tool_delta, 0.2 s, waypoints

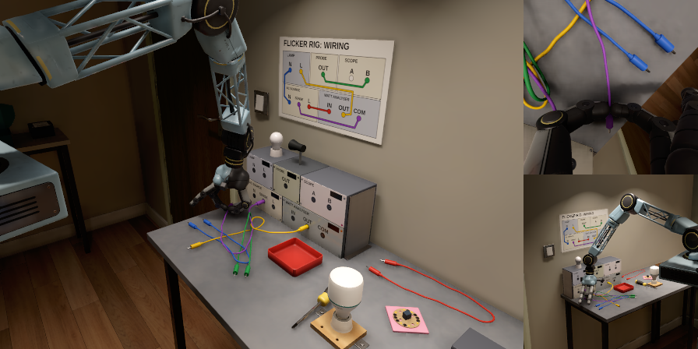R -122 596 1111, -16 99 5, -95 -17 28, 0, tips 0 -13 157, 30 117 163, 0 9 159, -30 119 162. Base. Camera 620, 0 38 92, 100 1 0

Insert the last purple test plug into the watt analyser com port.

R500503483500500500500t500503499i500498501m500494498r500501499 B500500500
